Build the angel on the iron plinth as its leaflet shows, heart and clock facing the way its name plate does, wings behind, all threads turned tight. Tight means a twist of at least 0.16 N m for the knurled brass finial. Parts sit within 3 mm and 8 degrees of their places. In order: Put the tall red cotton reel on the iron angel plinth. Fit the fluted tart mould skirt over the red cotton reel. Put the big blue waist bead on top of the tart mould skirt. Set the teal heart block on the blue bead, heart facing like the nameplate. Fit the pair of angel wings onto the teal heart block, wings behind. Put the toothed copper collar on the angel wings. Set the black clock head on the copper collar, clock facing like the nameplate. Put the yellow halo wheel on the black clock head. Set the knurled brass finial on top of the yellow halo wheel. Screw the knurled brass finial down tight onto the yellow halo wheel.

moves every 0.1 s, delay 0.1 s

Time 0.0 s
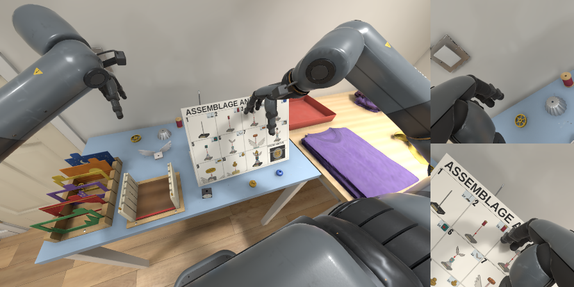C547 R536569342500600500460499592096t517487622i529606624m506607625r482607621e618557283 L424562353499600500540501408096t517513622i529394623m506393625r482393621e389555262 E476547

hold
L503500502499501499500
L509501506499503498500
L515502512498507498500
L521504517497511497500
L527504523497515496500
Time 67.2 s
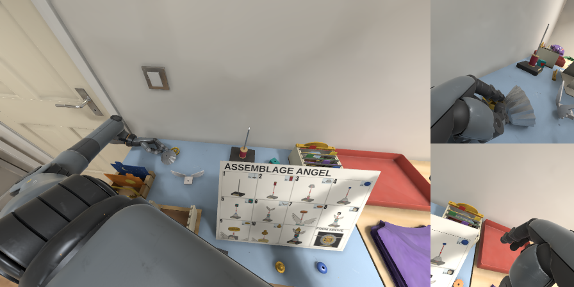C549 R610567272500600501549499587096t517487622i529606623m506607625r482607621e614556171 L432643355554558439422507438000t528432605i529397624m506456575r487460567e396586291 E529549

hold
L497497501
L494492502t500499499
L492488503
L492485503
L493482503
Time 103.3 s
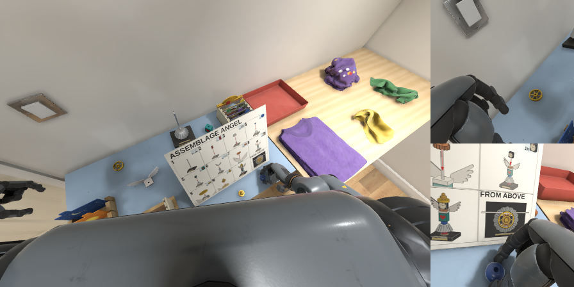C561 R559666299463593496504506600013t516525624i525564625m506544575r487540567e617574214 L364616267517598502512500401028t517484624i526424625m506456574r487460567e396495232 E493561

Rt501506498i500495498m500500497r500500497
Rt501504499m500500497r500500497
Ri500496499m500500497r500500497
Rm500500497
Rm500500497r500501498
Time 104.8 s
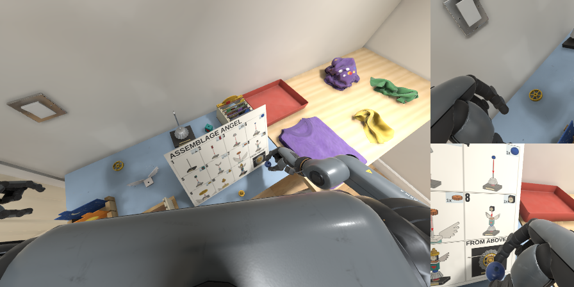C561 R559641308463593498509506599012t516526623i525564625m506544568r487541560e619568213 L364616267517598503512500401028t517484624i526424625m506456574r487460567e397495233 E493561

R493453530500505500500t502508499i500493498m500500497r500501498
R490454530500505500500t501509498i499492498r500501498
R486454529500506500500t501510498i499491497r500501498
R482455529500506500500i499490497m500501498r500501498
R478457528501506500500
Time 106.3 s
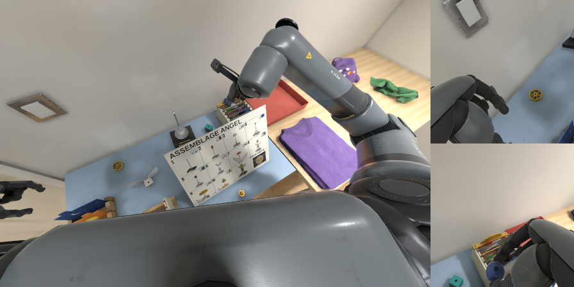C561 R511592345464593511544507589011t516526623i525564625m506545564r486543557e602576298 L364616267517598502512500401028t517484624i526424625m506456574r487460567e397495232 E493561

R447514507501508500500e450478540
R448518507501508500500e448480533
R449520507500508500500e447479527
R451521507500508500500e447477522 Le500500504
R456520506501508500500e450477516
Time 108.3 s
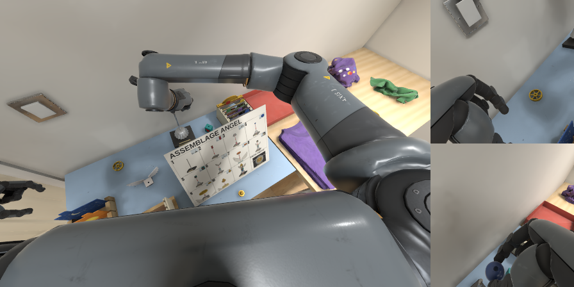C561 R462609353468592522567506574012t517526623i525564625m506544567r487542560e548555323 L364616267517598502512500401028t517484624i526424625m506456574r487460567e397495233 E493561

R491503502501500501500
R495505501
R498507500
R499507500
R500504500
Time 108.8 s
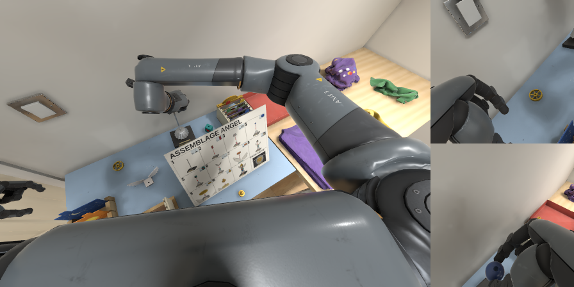C561 R459612354467592523567506574012t517526623i525564625m506544567r487542560e544556323 L364616267517598502512500401028t517484624i526424625m506456574r487460567e397495233 E493561

hold
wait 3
Rt500504499
R501501500
R500503500
R500504500500500499500
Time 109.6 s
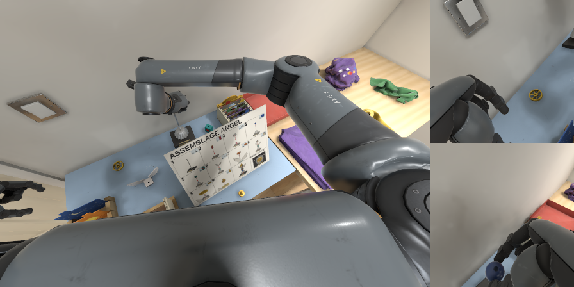C561 R459613354467592523567506574012t517525623i525564625m506544567r487542560e544556323 L364616267517598502512500401028t517484624i526424625m506456574r487460567e397495233 E493561

R500504500
R500504500
R500505500
R500504499
R500503499
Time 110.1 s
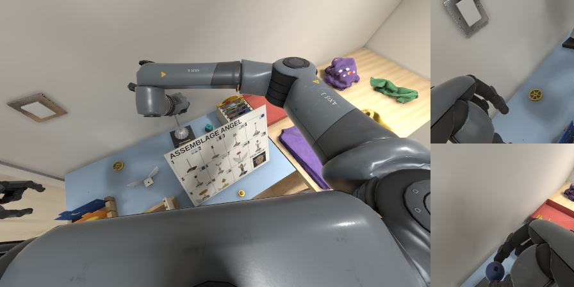C561 R459615354468592523567505574012t516525623i525564625m506544567r487542560e544557322 L364616267517598502512500401028t517484624i526424625m506456574r487460567e397495233 E493561

R500503499
R501503500
R501503500
R500503500
hold
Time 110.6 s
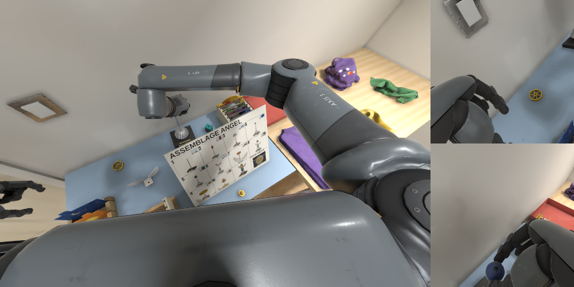C561 R459617354468592523567505574012t516525623i525564625m506544567r487542560e544558322 L364616267517598502512500401028t517484624i526424625m506456574r487460567e397495233 E493561

R500500500
hold
hold
R500502500
R500507500
R500514500
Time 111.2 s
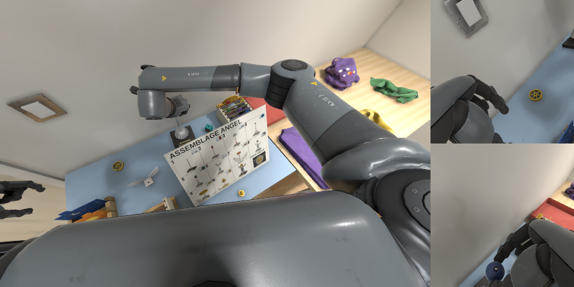C561 R458618354468592523567505574012t516525623i525564625m506544567r487542560e543558322 L364616267517598502512500401028t517484624i526424625m506456574r487460567e397495233 E493561

R500518500
R500522500
R500526500
R500529500
R500530500
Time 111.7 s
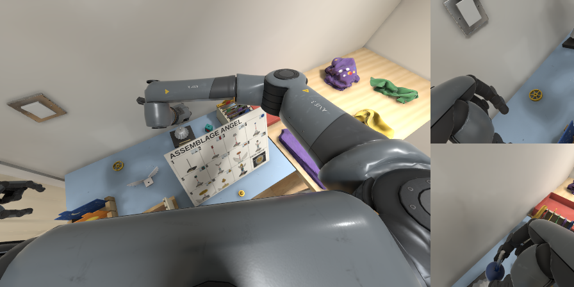C561 R458630354468592523567505574012t516526623i525564625m506544567r487542560e542563321 L364616267517598502512500401028t517484624i526424625m506456574r487460567e397495233 E493561

R500530500
R500527500
R500522500
R500518500
R500513500
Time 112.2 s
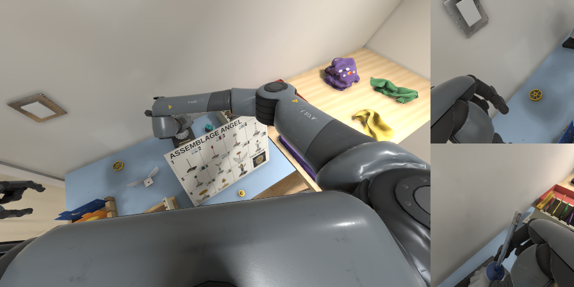C561 R458645354468592523567505574012t516526623i525564625m506544567r487542560e539569318 L364616267517598502512500401028t517484624i526424625m506456574r487460567e397495233 E493561

R500509499
R500505500
R500502500
hold
hold
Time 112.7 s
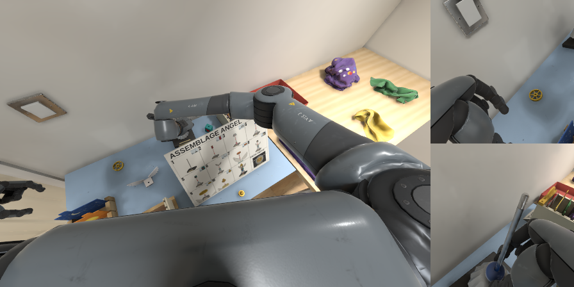C561 R458648354468592523567505574012t516526623i525564625m506544567r487542560e538571317 L364616267517598502512500401028t517484624i526424625m506456574r487460567e397495233 E493561

Rt501502500i500498500 L504503505500499501500
R500499500t500499500i500499500 L509506512500499502500
R500494500i500501500 L516508519501499503500
R500487500t500498500i500501500 L521509524501499503500
R500478500t500498500i500502500 L528510530501499503500
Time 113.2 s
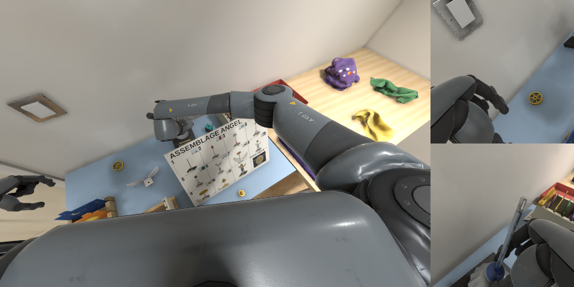C561 R458646354468592523567505574014t516524623i525566625m506544567r487542560e538571318 L369619273514599503513502401028t517484624i526424625m506456574r487460567e397495233 E493561

R500471500t500497500i500503500 L534510533501500504500
R500462501t500494500i501508500m500500503r500499503 L540507536
R500456500t501495500m500500505r500499505 L543504535500501502500
R500454500m500500505r500499505e508481506 L544500534500503502500
R500456500m500500504 L546497534500504502500
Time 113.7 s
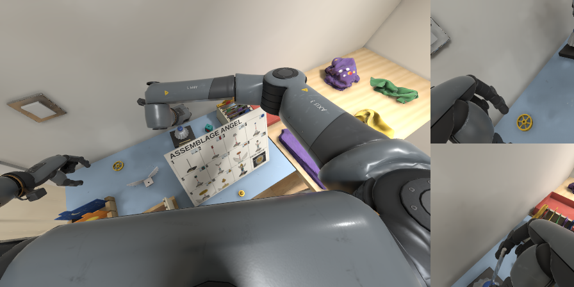C561 R458627354468592523567505574024t516519623i526573625m506544571r487541563e541562321 L389623291509600504512503401028t517484624i526424625m506456574r487460567e394498229 E493561

R500464499m500500503r500500502 L546495533499504501500
R501469500500499500500 L547494532499505501500e477531487
R505477501499497499500r500500501 L545493531500505501500e477534495
R510481501499495498500 L545491532500506501500e478533509
R520483501498491497500 L546491532499506501500
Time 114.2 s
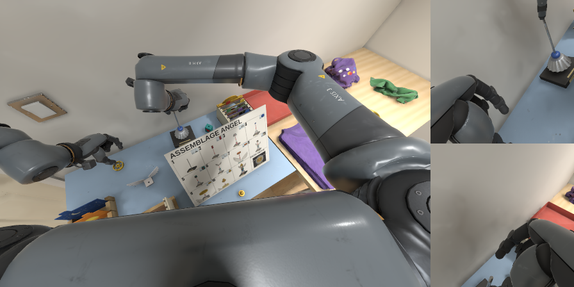C561 R460610354468592521565505576025t517518623i526574625m506544575r487541566e545553323 L413620308506600502503502400028t517484624i526424625m506456574r487460567e384511224 E493561

R531483501497487497500 L546491532500506501500
R540482500497483496500 L546491532500506502500
R545481498497481495500 L546491532500506502500
R548479497497480495500 L546492532501506501500
R548479497497480495500 L544493533501506501500
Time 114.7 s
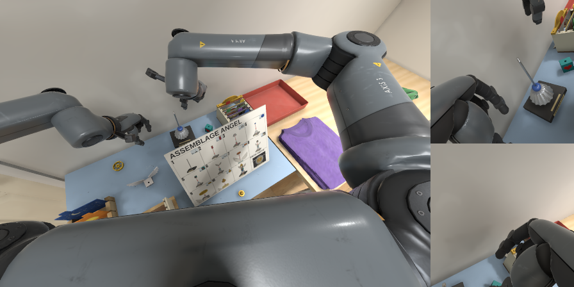C561 R479600353471595509541504591025t517518623i526574625m506544575r487540566e567545323 L437615325504600501491501400028t517484624i526424625m506456574r487460567e374533239 E493561

R548478496498481495500 L544495533501506501500
R548477496499482496500 L545497533501506501500
R549476496499483496500 L545499534501505501500
R548477495500484496500 L544501534501505501500
R545478495501486497500 L543506534502505501500
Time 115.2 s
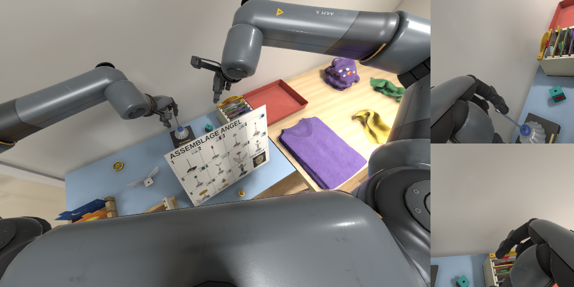C561 R505588350478598499509503600025t517518623i526574625m506544575r487540566e598536309 L460613343502600502481502402028t517484624i526424625m506456574r487460567e379556266 E493561

R540480494501488498500 L541511533502504501500
R534482494501490498500 L538518533502504500500
R527485495501492498500 L535525531501503500500
R519489496501495499500 L527535526501502501500
R512493497500497500500 L519541520501502501500
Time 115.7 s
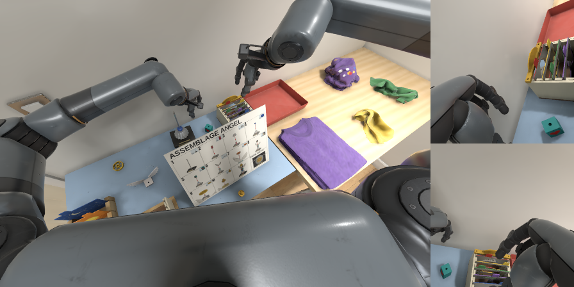C561 R524579347483598498489500599025t517518623i526574625m506544575r487540566e615529287 L481622361501600503474503403028t517484624i526424625m506456574r487460567e396567288 E493561

R506497498 L511546512501501502500
L504547505501500502500
L499543501501500502500
L497534499501500502500
L497523498501500502500
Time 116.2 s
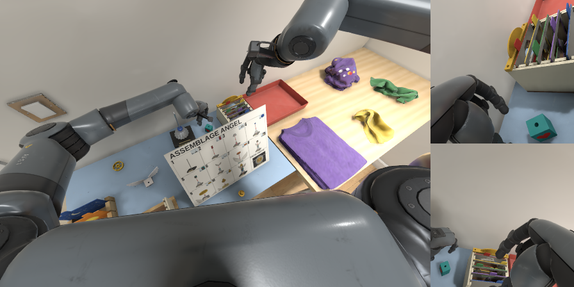C561 R526578346482598497488500599025t517518623i526574625m506544575r487540566e617528283 L485645366496600504473503404028t517484624i526424625m506456574r487460567e407577292 E493561

L497516497
L499508498
hold
hold
hold
L504503502
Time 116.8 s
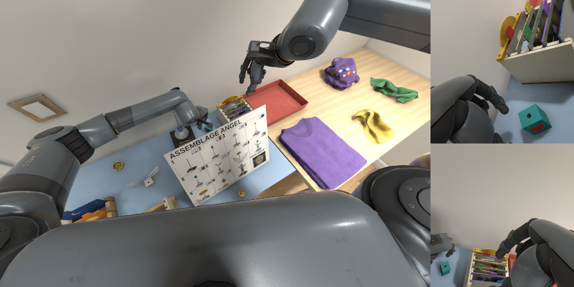C561 R526578346482598497488500599025t517518623i526574625m506544575r487540566e617528283 L485651365495600505473503404028t517484624i526424625m506456574r487460567e409579292 E493561

L509508504499499500500
L512513505
L513517504
L512518501
L510516498501500500500
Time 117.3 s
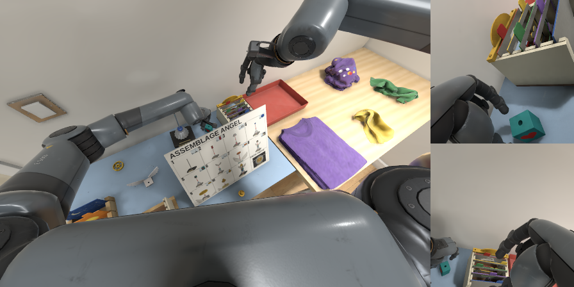C561 R526578346482598497488500599025t517518623i526574625m506544575r487540566e617528283 L489656367495600503474502404028t517484624i526424625m506456574r487460567e414582294 E493561

L506513497e507510498
L502511498501501500500
hold
L500502500
hold
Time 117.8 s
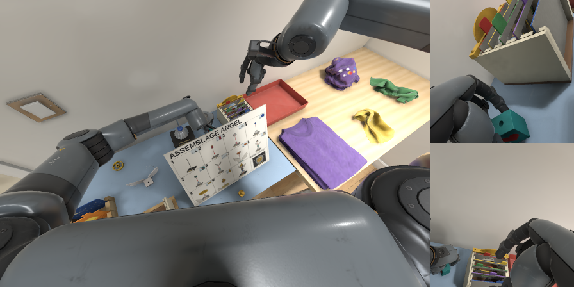C561 R526577346482598497488500599025t517518623i526574625m506544575r487540566e617528283 L492662367495600505473503404028t517484624i526424625m506456574r487460567e418585293 E493561

hold
hold
Lt500493500i499507500
hold
Lt500494500i499507500
Lt500495500i499507500
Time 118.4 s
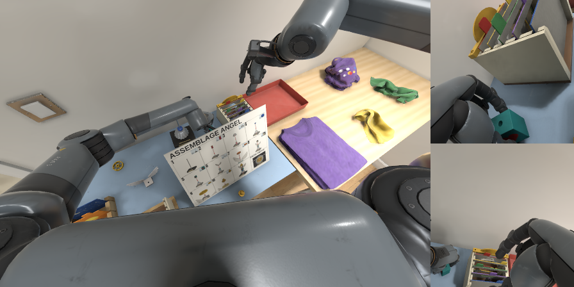C561 R526577346482598497488500599025t517518623i526574625m506544575r487540566e617528283 L492662367495600505473503404019t517478624i526430625m506456574r487460567e418585293 E493561

Lt500495500i499507500
Lt500495500i499507500
Lt501498499i500504499
Lt501494498i499507497m500500499r500500499
Lt501490497i499511496m500500497r500500497
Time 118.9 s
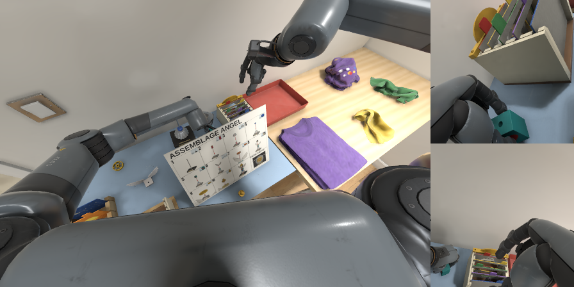C561 R526577346482598497488500599025t517518623i526574625m506544575r487540566e617528283 L492662367495600505473503404014t516476624i525435626m506456574r487460567e418585293 E493561

Lt501488497
Li499511497m500500497r500500497
Lt503489498m500500497r500500497
Lm500500497r500500497
hold
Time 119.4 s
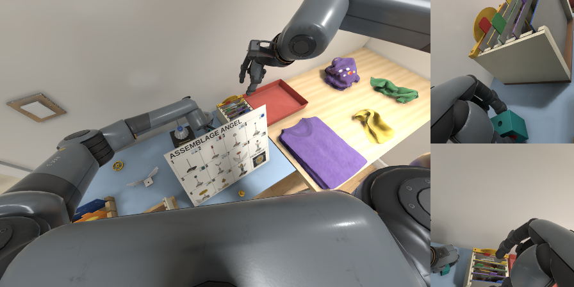C561 R526577346482598497488500599025t517518623i526574625m506544575r487540566e617528283 L492662367495600505473503404012t516474623i525436625m506456570r487460562e418585293 E493561

Lm500500497r500500497
L499496500
L499489500
L496482500m500500497r500499498
L493475500
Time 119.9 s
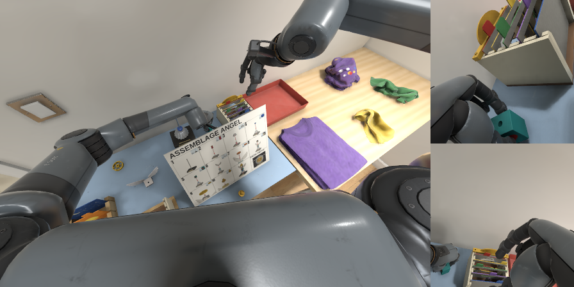C561 R526577346482598497488500599025t517518623i526574625m506544575r487540566e617528283 L492659367495600505473503404012t516474623i525436625m506456566r487460559e417584293 E493561

L488468500
L483462500m500499499r500499499
L479458499500499500500e476481495
L477456497499497500500e476481493
L476454497499494500500e478479493
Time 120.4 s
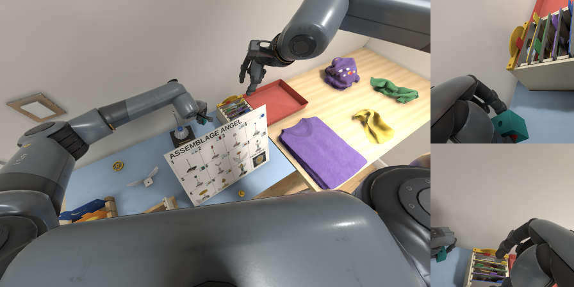C561 R526577346482598497488501599025t517518623i526574625m506544575r487540566e617528283 L483640366495600505474504403013t516474623i525436625m506455563r487458557e407576292 E493561

L477453496500491500500e481478494
L479454494500488500500e484479495
R500500500 L481452492499485500500e488480497
L483454490499481500500
L485457489500477500500
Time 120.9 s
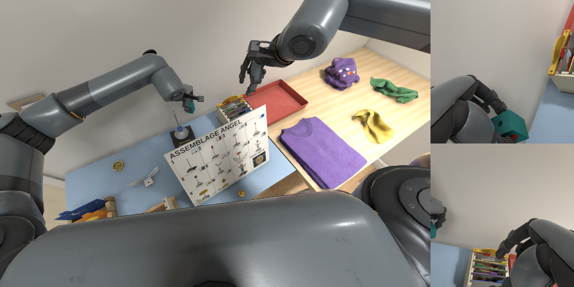C561 R526578346482598497488501599025t517518623i526574625m506544575r487540566e617528283 L471615363495600503495503400013t516474623i525436625m506455563r487458557e397565289 E493561

L485464489500476501500
L485475488499477501500
L482487489499479501500
L478497491500481500500
L475504493500483500500
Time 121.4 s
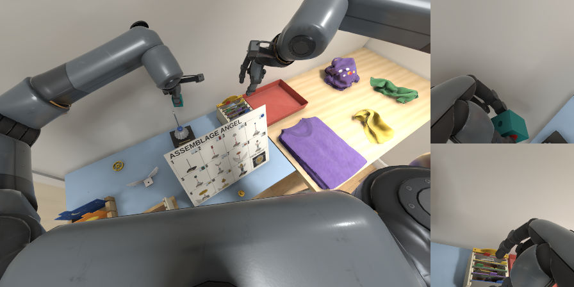C561 R526578346482598497488500599025t517518623i526574625m506544575r487540566e617528283 L462602356494600501535503406013t516474623i525436625m506455563r487458557e395558290 E493561

L474507495500485501500
L477507498500488501500
L483504500500491500500e495504494
L490502500500495500500
hold
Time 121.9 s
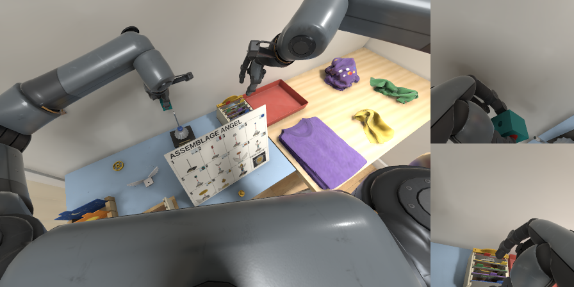C561 R526578346482598497488500599025t517518623i526574625m506544575r487540566e617528283 L451604355494600500556503417013t516474623i525436625m506455563r487458557e392558286 E493561

hold
L500500500
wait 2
L505500499500498500500
L510500499500497500500
L512501499501497500500
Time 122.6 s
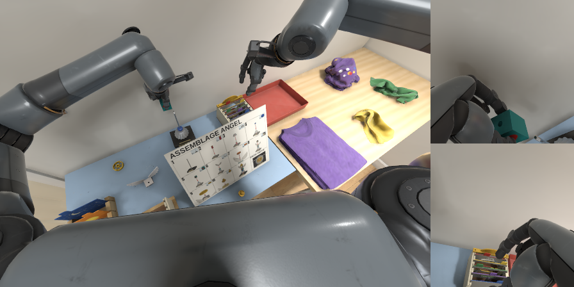C561 R526577346482598497488500599025t517518623i526574625m506544575r487540566e617528283 L452605355494600499557503418013t516474623i525436625m506455563r487458557e393559286 E493561

L512502499501497500500e508497509
L509505499e506496507
L505508499e503496504
L502508500
L500507500
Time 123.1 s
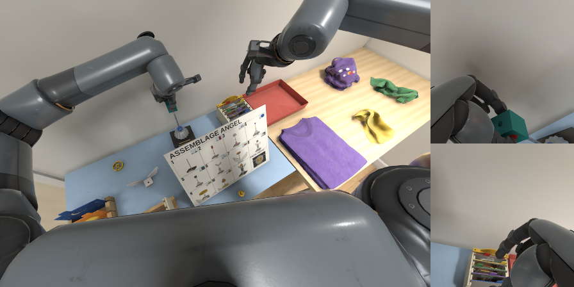C561 R526577346482598497488500599025t517518623i526574625m506544575r487540566e617528283 L456607354494600500560504420013t516474623i525436625m506455563r487458557e396558290 E493561

hold
hold
L500500500
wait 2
L500501500
L500503500
L500504500
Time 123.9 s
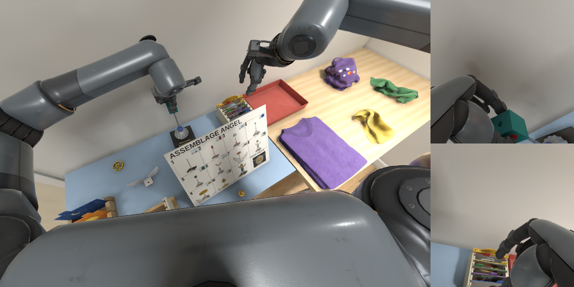C561 R526577346482598497488500599025t517518623i526574625m506544575r487540566e617528283 L456609354494600500560504420013t516474623i525436625m506455563r487458557e396559290 E493561

L500504499
L500505499
L500505500
L500504500
L500503500
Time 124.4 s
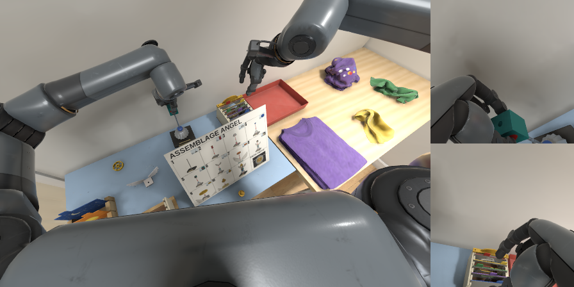C561 R526577346482598497488500599025t517518623i526574625m506544575r487540566e617528283 L456612354494600500560504420013t516474623i525436625m506455563r487458557e396560290 E493561

L500503500
L500503500
L500502500
L500502500
L500502500
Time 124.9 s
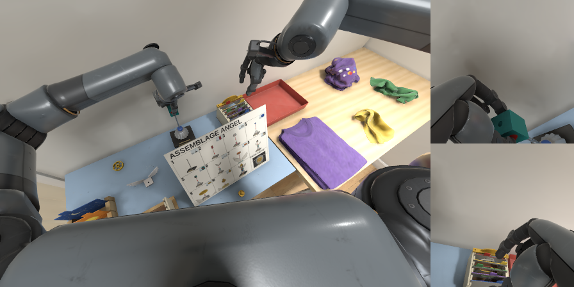C561 R526577346482598497488500599025t517518623i526574625m506544575r487540566e617528283 L456613354494600500560504420013t516474623i525436625m506455563r487458557e396560290 E493561

hold
hold
hold
L500503499
L500508499
L500511500501500499500
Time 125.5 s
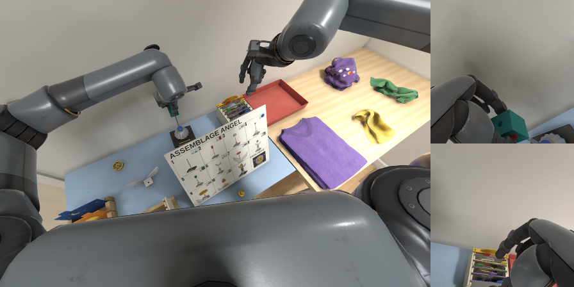C561 R526577346482598497488500599025t517518623i526574625m506544575r487540566e617528283 L456614354494600500560504420013t516474623i525436625m506455563r487458557e396561290 E493561

L499510500502500497500
L498509499503500494500
L498509499504500492500
L498510499504500491500
L498511499505500490500
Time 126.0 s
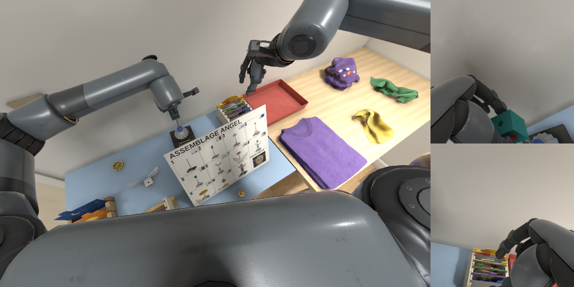C561 R526577346482598497488500599025t517518623i526574625m506544575r487540566e617528283 L456620354502600504560502420013t516474623i525436625m506455563r487458557e394563286 E493561

L498511500505500490500
L498511499505500490500
L498510499505500491500
L498509500504500492500
L499510500503500494500
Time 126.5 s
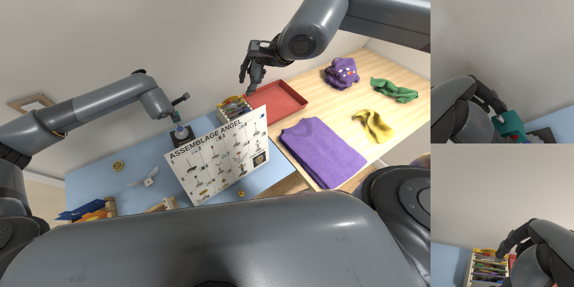C561 R526577346482598497488500599025t517518623i526574625m506544575r487540566e617528283 L456625354519597513560498420013t516475623i525436625m506455563r487458557e388566278 E493561

L499512500
L499516500
L500520500500500499500
L500521500
L500519500
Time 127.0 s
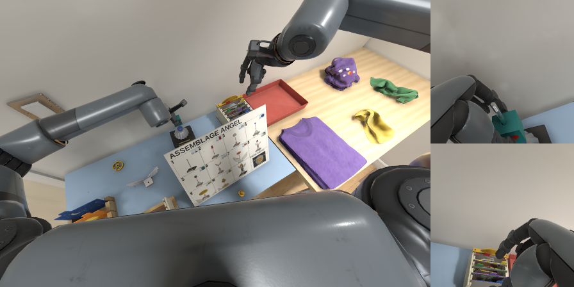C561 R526577346482598497488500599025t517518623i526574625m506544575r487540566e617528283 L456633354525596515560497420013t516475623i525436625m506455563r487458557e387569276 E493561

L500515500
L500511500
L500507500
hold
hold
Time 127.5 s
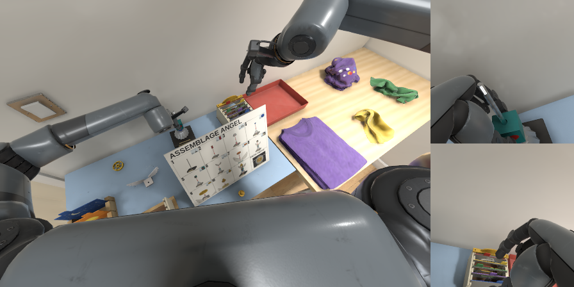C561 R526577346482598497488500599025t517518623i526574625m506544575r487540566e617528283 L456640355526595515560497420013t516475623i525436625m506455563r487458557e388572276 E493561

hold
Lt501492498i499508497r500499500
Lt500497499i500503499r500499500
Lt500501500i500499500r500501500
Li500498500r500501500
Lt500501500i500498500
Lt500502500i500498500
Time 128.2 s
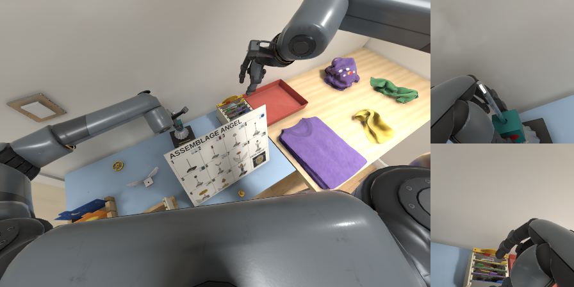C561 R526577346482598497488500599025t517518623i526574625m506544575r487540566e617528283 L456640354526596515560496420016t516477623i525435625m506455563r487458557e388572275 E493561

Lt501506500i501493500m500501502r500500502
Lt501508500i501491500m500501505r500501505
Lt501505500m500500506r500502506
Lt500501500m500500506r500501506
L500498500m500500506r500500505
